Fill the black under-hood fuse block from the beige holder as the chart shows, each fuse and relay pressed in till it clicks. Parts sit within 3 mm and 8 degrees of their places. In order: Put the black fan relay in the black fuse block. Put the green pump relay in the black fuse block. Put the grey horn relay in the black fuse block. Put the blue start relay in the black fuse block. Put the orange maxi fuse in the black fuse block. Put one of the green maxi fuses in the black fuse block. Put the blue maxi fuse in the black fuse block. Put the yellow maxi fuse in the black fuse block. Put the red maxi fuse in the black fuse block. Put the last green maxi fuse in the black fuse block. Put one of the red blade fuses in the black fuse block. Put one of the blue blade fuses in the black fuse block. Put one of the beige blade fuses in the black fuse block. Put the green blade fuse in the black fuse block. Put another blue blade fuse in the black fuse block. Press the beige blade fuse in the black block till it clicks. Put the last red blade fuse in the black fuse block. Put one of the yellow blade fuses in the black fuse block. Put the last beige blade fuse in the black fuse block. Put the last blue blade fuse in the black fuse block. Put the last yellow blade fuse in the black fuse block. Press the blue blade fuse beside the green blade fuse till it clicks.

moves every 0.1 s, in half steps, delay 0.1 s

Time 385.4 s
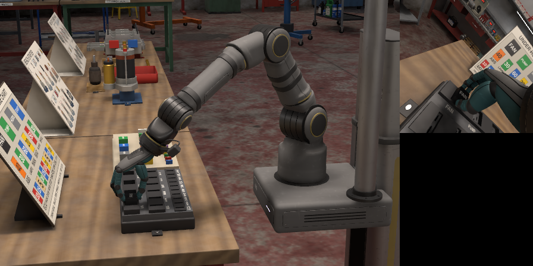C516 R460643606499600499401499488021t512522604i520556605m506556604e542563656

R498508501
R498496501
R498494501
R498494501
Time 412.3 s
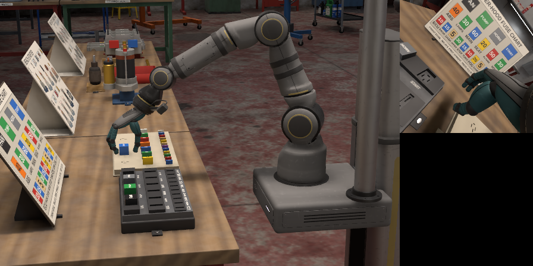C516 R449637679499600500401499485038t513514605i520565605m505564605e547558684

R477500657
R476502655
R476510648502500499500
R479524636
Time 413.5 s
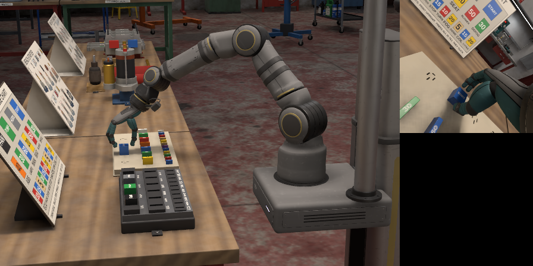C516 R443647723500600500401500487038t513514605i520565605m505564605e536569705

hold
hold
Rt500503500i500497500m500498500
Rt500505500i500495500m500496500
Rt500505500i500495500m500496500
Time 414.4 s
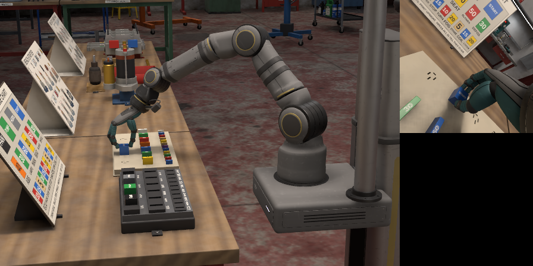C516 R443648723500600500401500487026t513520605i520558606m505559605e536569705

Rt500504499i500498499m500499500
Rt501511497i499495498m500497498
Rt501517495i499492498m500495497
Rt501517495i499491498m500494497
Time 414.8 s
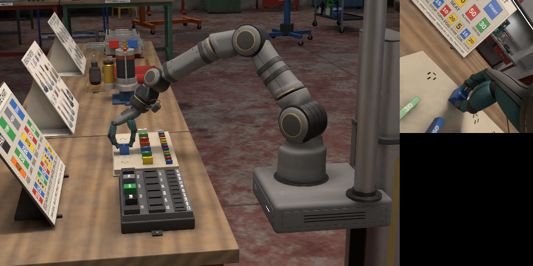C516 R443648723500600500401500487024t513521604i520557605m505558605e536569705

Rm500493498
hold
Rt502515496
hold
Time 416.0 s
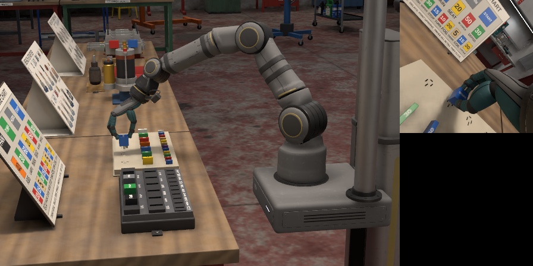C516 R443639720499600500401499487023t513522604i520557605m505558605e538567702

R520464379500502500500
R521482369
R521492364
R523498364499502498500
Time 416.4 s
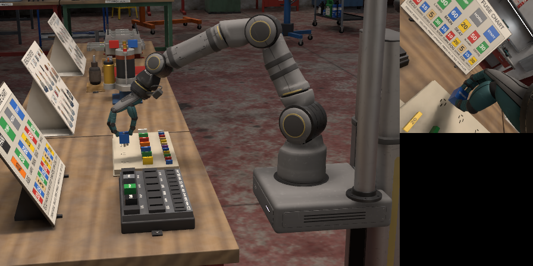C516 R446633703499600500401499488023t513522604i520557605m505558605e543561693

R522500362
R522500362
R522498362
R523500364
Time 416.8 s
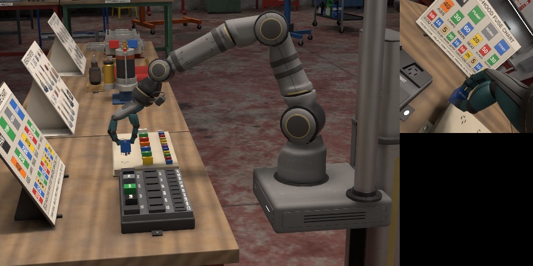C516 R449633682500600500401500489023t513522604i520557605m505558605e547558685

R520502367500502500500
R518508384
R516516406
R510524438
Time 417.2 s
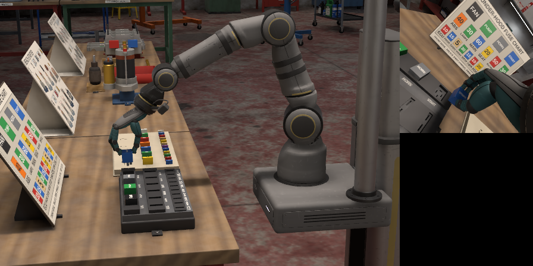C516 R452634662500600500401500489023t513522604i520557605m505558605e550557679

R505528466
R501524486
R500516496
hold
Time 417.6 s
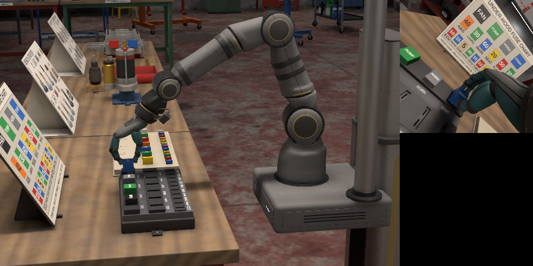C516 R453638656500600500401500490023t513522604i520557605m505558605e548557677

hold
hold
R499500503
hold
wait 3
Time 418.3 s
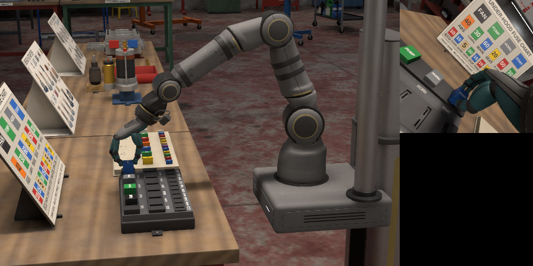C516 R453638656500600500401500490023t513522604i520557605m505558605e548557677

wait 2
R499500503499500503500
R501502502497498504500
R501506502
R501510502
R500510500498500501500
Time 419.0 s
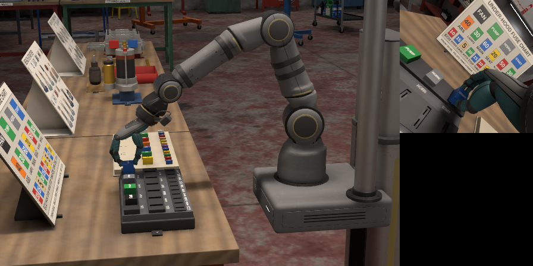C516 R453639656498600499401498489023t513522604i520557605m505558605e548557677

hold
hold
hold
hold
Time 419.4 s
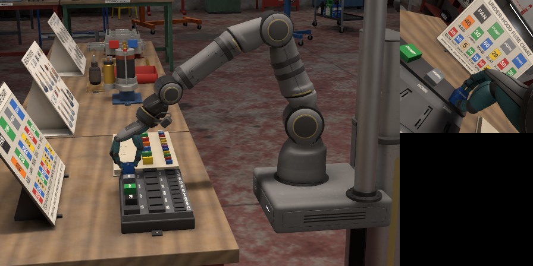C516 R453640656498600499401498489023t513522604i520557605m505558605e548557677

hold
R498502501t504524492i498487496m499489495
R498506501t505533486i498482494m499484493
R500516500
R501524502t504534485i498481493m500484493
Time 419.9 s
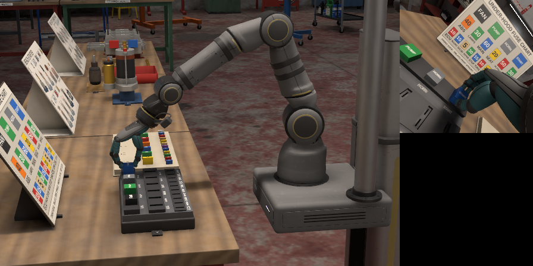C516 R453640656498600499401498489022t513522604i520556605m505557604e548557677

R501530502i497481493
R501534502
R499532503
R499524503
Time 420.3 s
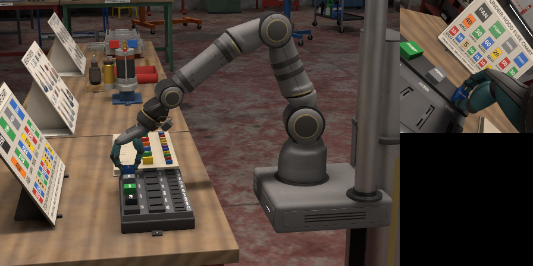C516 R453642656497600498401497489021t513522604i521556605m506557604e547557677

R500508500
R500496500
R500494500
hold
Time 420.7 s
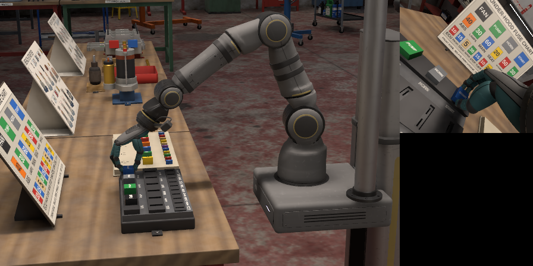C516 R453642656498600498401498489022t513522604i521556605m506557604e547558677

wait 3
Rt502519494i498491497m499492497
R500500500t500501500i500499500m500499500
R501498502t500499500i500501500m500501500
R499496503t500498500i500501500m500501500
R501492502t500499500i500502500m500502500
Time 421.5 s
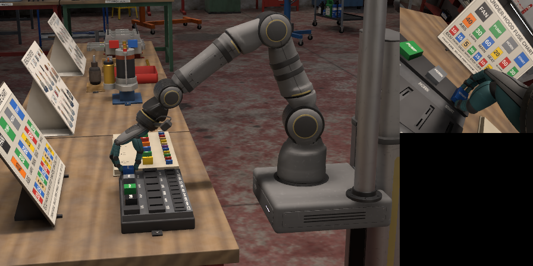C516 R453642656498600499401498489026t513520605i521558605m506558605e547557677

R499486503t500498500i500502500m500502500
R501478515500510500500t500495500i500505500m500505500
R501474531500520500500t500496500i500504500
R502474555500532500500m500502500
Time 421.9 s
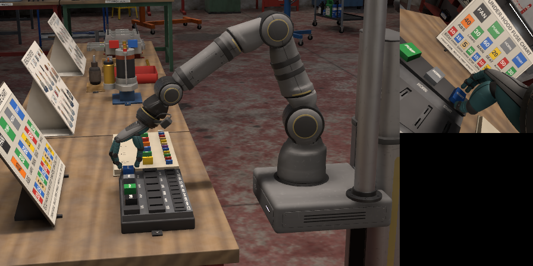C516 R454640657498600499400498491032t513517605i521562606m506562605e548557677

R503480575500542500500
R504488588500548500500
R503494596499550498500
R504498597499552498500
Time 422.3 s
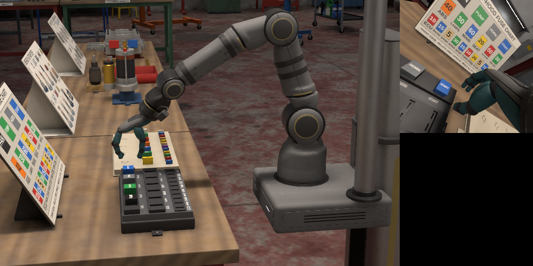C516 R454637668498600499401498512035t513515605i521563606m506563605e551556677

R505498599501552497500
R505498599502552499500
R504498597502552499500
R502500598502552499500
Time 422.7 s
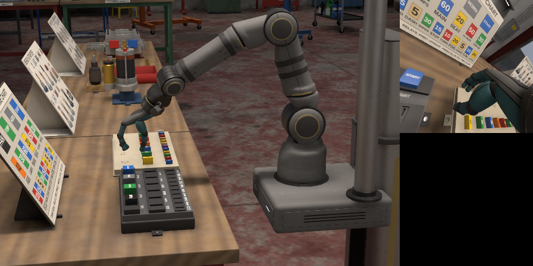C516 R455637683498600499407499538035t513515605i521563606m506563605e552556677

R505500599500552500500
R505500599500552500500
R505500599500552500500
R504500597502552499500
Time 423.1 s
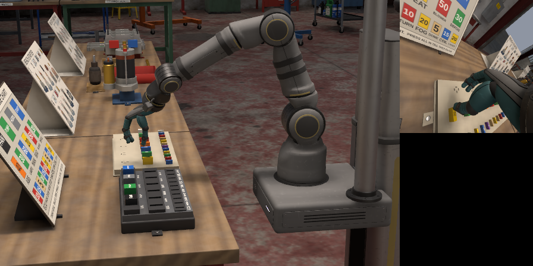C516 R456637697498600499421499562035t513515605i521563606m506563605e550556678

R504500597501550497500
R505498599502550499500
R505500599500552500500
R505502599502552499500
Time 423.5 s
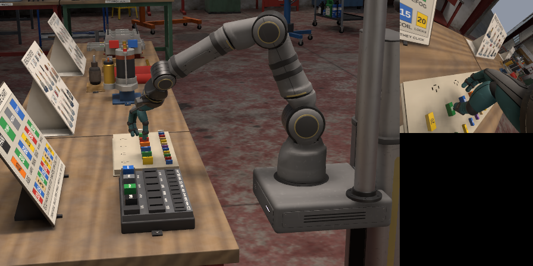C516 R457637712499600500440500580035t513515605i521563606m506563605e546558679

R504506597501552497500
R504518593501552497500
R504532588500550500500e448530521
R502548569500548500500
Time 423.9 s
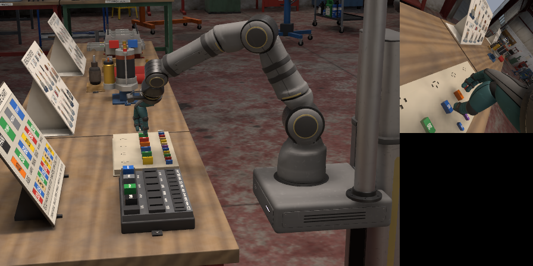C516 R457638727500600500465500594035t513515605i521563606m506563605e539561681

R503558548500542500500
R501556527502530499500
R499546512
R499532503
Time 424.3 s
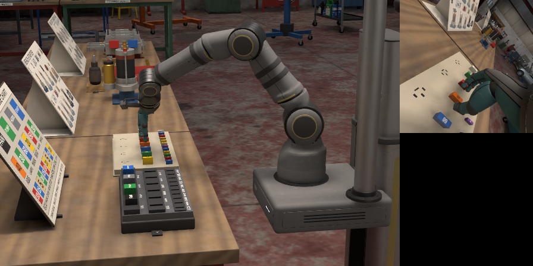C516 R458646734500600500485500599035t513515605i521563606m506563605e532566683

R500518500500502500500
R500510500
hold
hold
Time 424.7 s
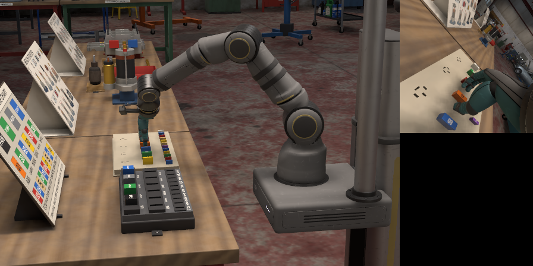C516 R458649735500600500487500599035t513515605i521563606m506563605e529567683

hold
Rt500504500i499496500m500498500
Rt500506500i499494500m500495500
Rt500506500
Rt500505500i500494500m500495500
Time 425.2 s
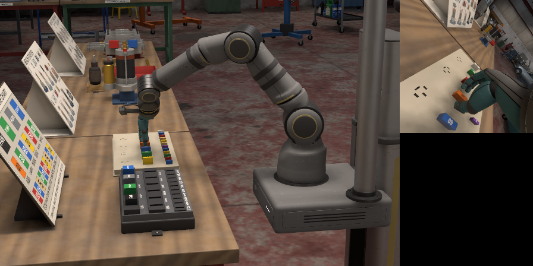C516 R458649735500600500487500599028t513519605i520559606m506560605e529568683

Rt500505500i500494500m500495500
Rt500505500i500494500
Rt500504500i500494500m500495500
Rt500505500i500494500m500495500
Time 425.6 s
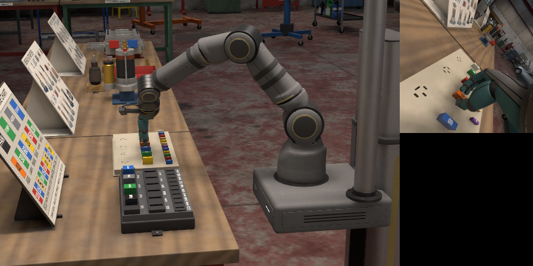C516 R458649735500600500487500599016t513525605i520552606m506555605e529568683

Rt500505500i500494500m500495500
Rt500505500i500494500m500495500
Rt500505499i500493499m500495500
Rt500500499i500499499m500495500
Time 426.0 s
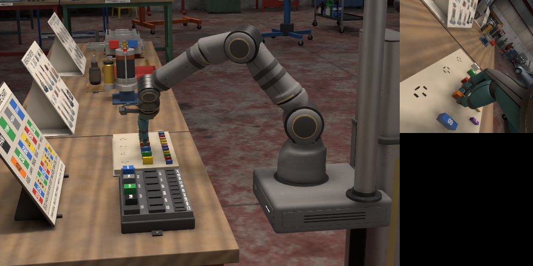C516 R458649735500600500487500599007t513529605i520547606m506549605e529568683

Rt500505498i499496498m500499499
R500500500t501512496i498493497m499498498
Rt502519494i498491497m499496497
Rt502519494i498490497m499494497
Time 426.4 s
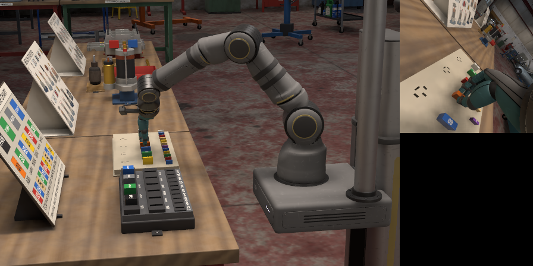C516 R458649735500600500487500599005t513529604i520546606m505548605e529568683

Rt502517494m500493497
Ri497489496
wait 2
R500492500
R500480500
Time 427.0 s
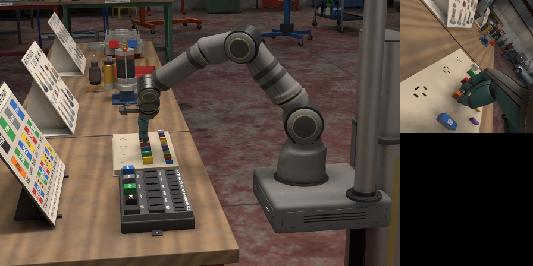C516 R458649735500600500487500599004t513530605i521546606m506548605e529567683

R501458497
R501438488
R505426461500502500500
R508424430
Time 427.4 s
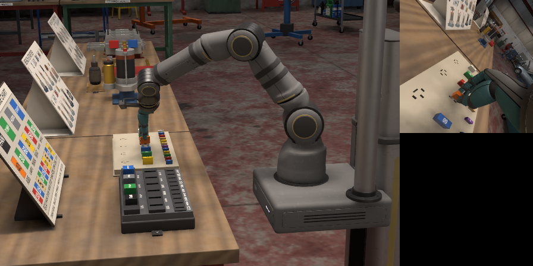C516 R458643734500600500487500599004t513530605i521546606m506548605e531566683

R515442395
R518464371500502500500
R518484355
R520494349500504500500
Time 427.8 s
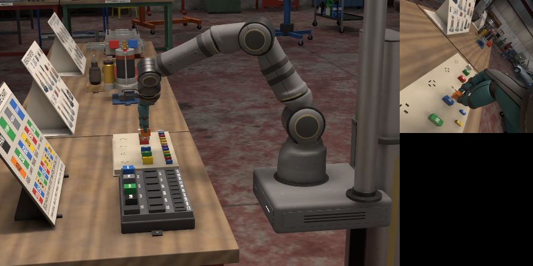C516 R460635719500600500488500599004t513530605i521546606m506548605e537562679

R519498348
R521500347
R521500347499502498500
R521500347499502498500
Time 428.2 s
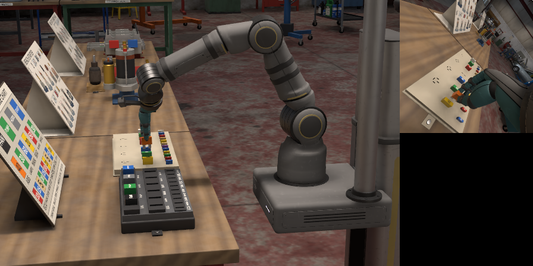C516 R463634695499600500489499599004t513530605i521546606m506548605e542560673

R521500347499504498500
R521500347
R522500348
R522500348
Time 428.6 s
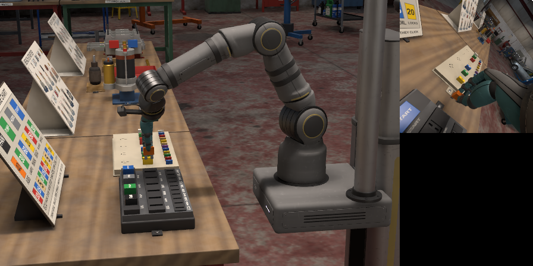C516 R466634672500600500491500600004t513531605i521546606m506548605e542561668

R521500347500502500500
R521500347
R519500348500504500500
R520500349
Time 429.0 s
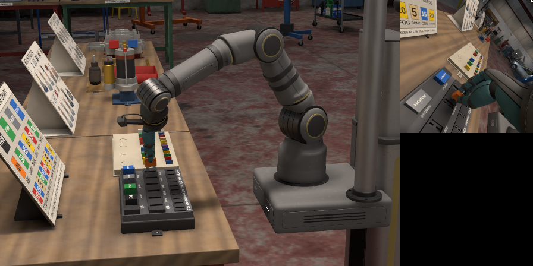C516 R469634649500600501492499600004t513531605i521546606m506548605e539564661

R520500349
R522500348497502499500
R522502353
R519504361497504499500
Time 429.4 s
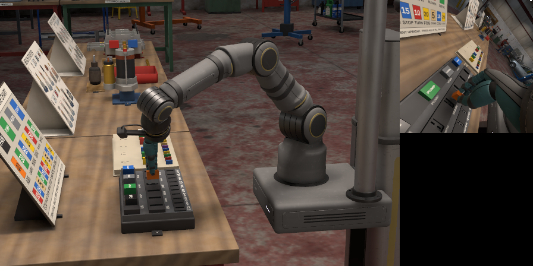C516 R472634625500600501493499600004t513531605i521546606m506548605e535571650

R517510382
R513516405500502500500t504516494i497489495
R509524441
R504528469
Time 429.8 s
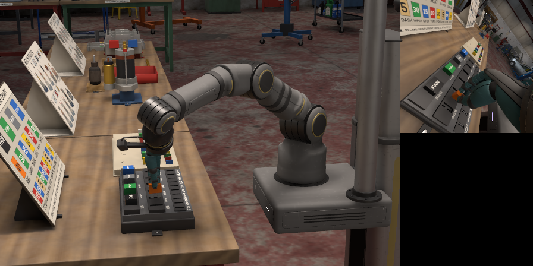C516 R474636607500600500495500600004t513530605i521546606m506548605e532582639

R501524488
R499516498
hold
hold
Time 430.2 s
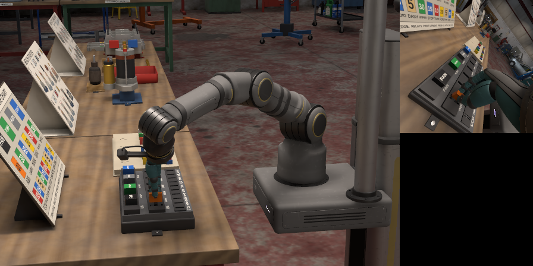C516 R474639604500600500495500600004t513530605i521546606m506548605e531586636

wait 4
R500498504
hold
hold
hold
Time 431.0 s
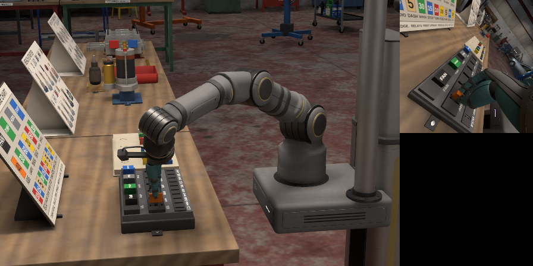C516 R474640605500600500495500600004t513530605i521546606m506548605e531586637

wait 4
R500500500500502500500
R500502500503504501500
R500506500
R500510500
hold
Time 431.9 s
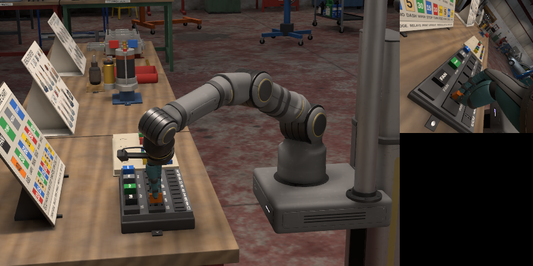C516 R475640605500600501496499600004t513530605i521546606m506548605e531587636

hold
hold
hold
hold
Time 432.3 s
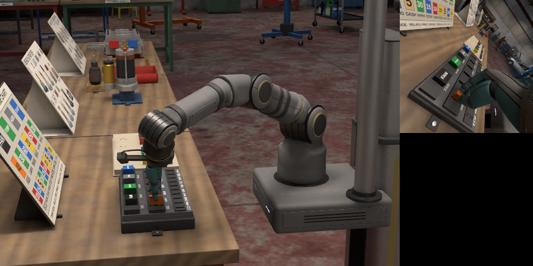C516 R475641604500600502497498600004t513530605i521546606m506548605e530588636

R501504502t503520492i496487495m499491495
R501508502t504529485i495483492m498487492
R501516502t505530484i495482491m498486492
R500522500t506531484i496481491
R500528500t506531484
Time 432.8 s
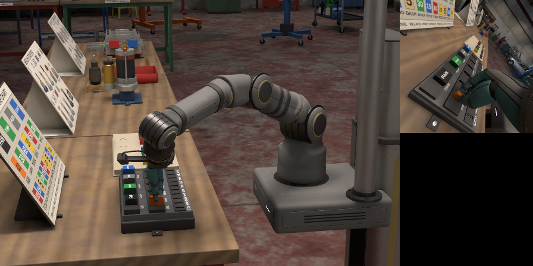C516 R475642604499600502497498600003t513531604i521545606m505547604e531587636

R500530500
R500528500
R500522500
R498506501t504531484i496482492m496488494
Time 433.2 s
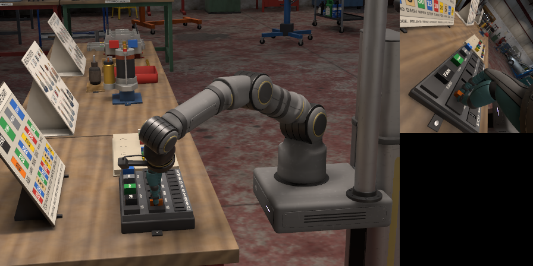C516 R475644604499600502497498600003t513531604i519545606m508547604e530588635

R499496503
R499494503
Rm503486492
R501496502
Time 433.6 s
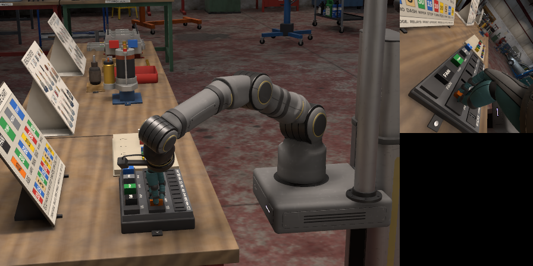C516 R475644605500600502496498600003t512530604i521545606m500547604e530588636

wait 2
Rt502517494i497491496m503492496
R501498502t499500500i500499500m500499500
Rt500499500i500501500m499501500
R498496501t500499500i500502500m498502500
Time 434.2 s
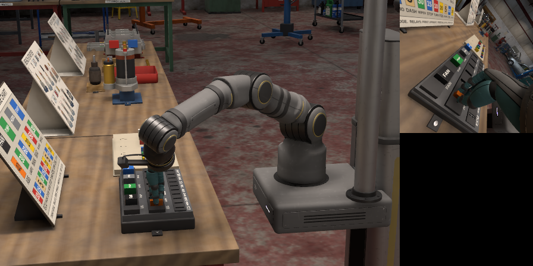C516 R475643605500600502497498600006t513529605i522546607m502548605e531588636

R500492500t500499499i499502499m499502499
R499486503t500498499i500503499m499503499e495496507
R498478517t500495499i500510499m501508500
R495472534t500496500i499508499m502507501
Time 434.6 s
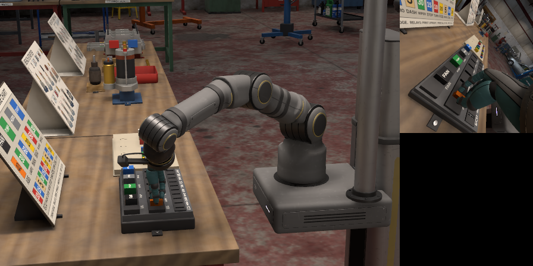C516 R475642604500600502496498600010t513527604i522549606m500551604e530588636

R490474566500498500500i499505500m504504501
R488480592i499501500m504499500
R483488622499496498500m503498500
R483494640i499499500
